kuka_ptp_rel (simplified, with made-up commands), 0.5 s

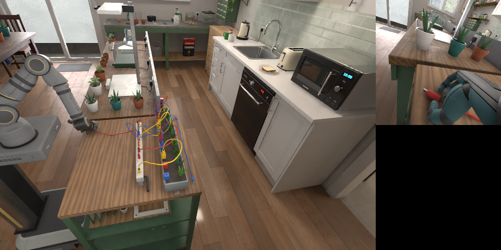R joints -32 44 -27 130 -81 -59 54, 329 156 800, -34 23 -91, 57 82 -1, 12, tips 14 22 90, 14 57 91, 6 36 62. Torso joints 563. Base. Camera 665 -833 1595, 22 75 -63, 97 -24 6

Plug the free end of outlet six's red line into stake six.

GRIP(4.3)
SET_thumb({thumb_x 0.5, thumb_y 5.1, thumb_z 0.1})
SET_index({index_x 0.0, index_y -7.0, index_z -0.1})
